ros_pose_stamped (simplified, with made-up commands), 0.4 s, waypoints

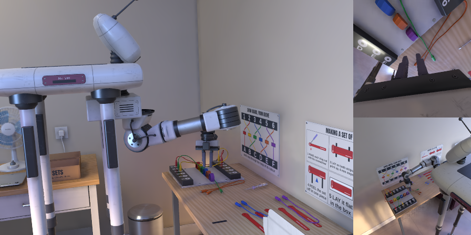R 588 182 102, -8 -13 -99, 86 -51 -1, 21. Base. Camera 43 -1409 608, 24 96 -16, 97 -25 -5
pose: {position: {x: 0.5877, y: 0.1816, z: 0.1017}, orientation: {x: 0.866, y: 0.494, z: -0.069, w: 0.036}}
gripper: {position: 0.0215}
base: {forward: 0.0000, left: 0.0000, turn_left: 0.000}

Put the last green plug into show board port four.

pose: {position: {x: 0.6126, y: 0.0759, z: 0.0554}, orientation: {x: 0.742, y: 0.617, z: -0.201, w: 0.169}}
base: {forward: 0.0001, left: 0.0000, turn_left: 0.000}
